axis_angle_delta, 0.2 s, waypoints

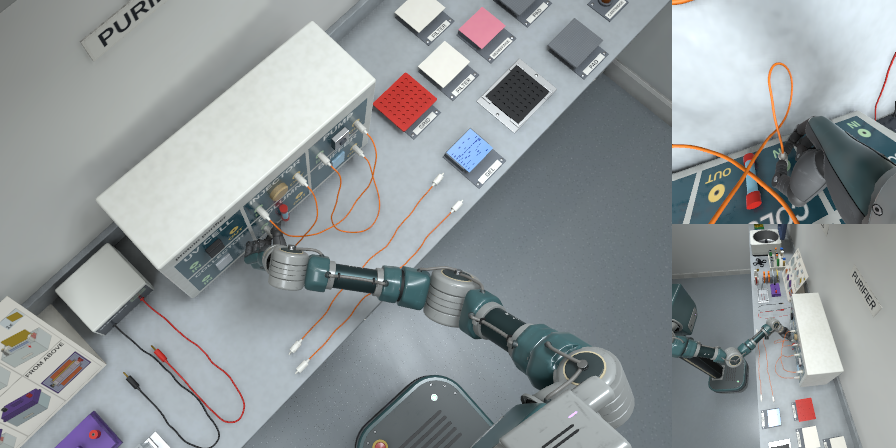R 677 8 68, 76 -48 -44, -8 60 -79, 3, tips 19 34 107, 18 58 108, 7 46 62, -10 44 56, -22 42 51. Base. Camera 292 161 1483, 20 -19 -96, -66 -76 1

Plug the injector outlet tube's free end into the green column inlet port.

position: 0.7 -0.2 0.2; rotation: -0.05 -1.00 0.09 0.3; gripper: 0.0; thumb: 0.1 2.5 -1.7; index: 0.6 -2.4 -2.0; middle: 0.0 0.0 0.0; ring: 0.0 0.0 0.0; little: 0.0 0.0 0.0
